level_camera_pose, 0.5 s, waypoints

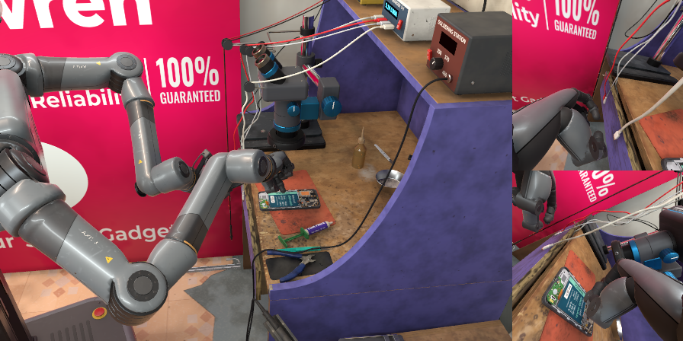R 76 729 953, 53 84 14, 4 -18 98, 0, tips 35 46 86, 22 32 116, 6 44 75, -13 41 67. L -80 807 1030, 73 68 8, 29 -21 -93, 10, tips 17 -28 107, 26 -65 109, 6 -44 75, -13 -40 67. Base. Camera 887, 0 58 81, 100 0 0
R519682488553584514504482598000t500500500i500500500m500500500r500500500 L480702508573568508529479407010t500500500i500500500m500500500r500500500 B500500500

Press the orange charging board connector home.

R520682486531591529516465592000t492494495i501515507r500499500
